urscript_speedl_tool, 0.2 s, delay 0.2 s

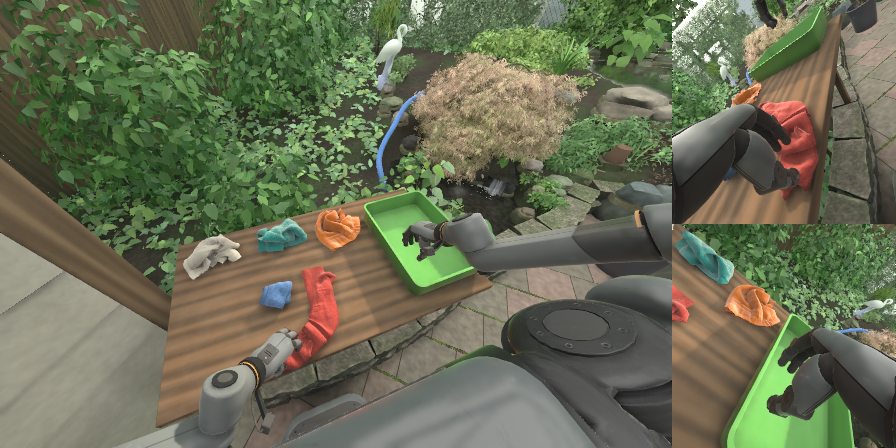R 246 572 421, 0 100 0, -33 0 94, 45, tips 16 16 124, 26 77 125, 6 78 125, -15 78 121. L -128 693 151, 6 99 12, -51 14 -85, 35, tips 17 -21 123, 26 -73 125, 6 -73 125, -15 -73 121. Base. Camera 746, 0 73 68, 100 0 0

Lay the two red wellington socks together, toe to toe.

speedl(in_tool([0.000, 0.000, 0.000, 0.00, 0.00, 0.00]), a=5) # right
rq_move(135) # right
set_thumb([0.000, 0.000, 0.000]) # right
set_index([0.000, 0.000, 0.000]) # right
set_middle([0.000, 0.000, 0.000]) # right
set_ring([0.000, 0.000, 0.000]) # right
speedl(in_tool([0.008, -0.010, 0.002, -0.18, 0.00, -0.04]), a=5) # left
rq_move(130) # left
set_thumb([0.000, 0.007, 0.000]) # left
set_index([0.001, -0.008, 0.000]) # left
set_middle([0.000, -0.008, 0.000]) # left
set_ring([-0.001, -0.008, 0.000]) # left
set_base([0.000, 0.000, 0.00])
